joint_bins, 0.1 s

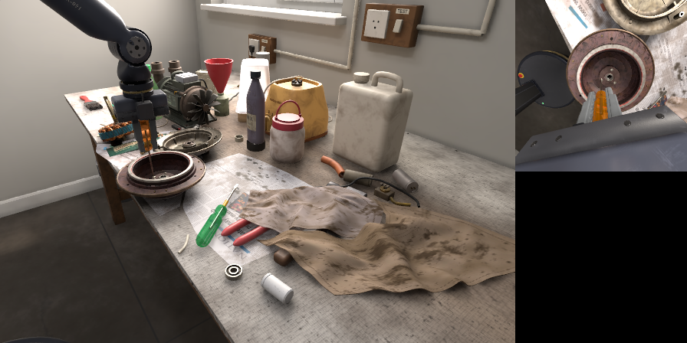R joints -4 53 82 0 46 98, 550 33 128, 0 0 -100, 100 -8 0, 19. Torso joints 570. Base. Camera 348 -702 461, 50 71 -49, 82 -58 0

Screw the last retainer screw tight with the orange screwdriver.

128 128 127 128 128 173 0 128 128 128 128
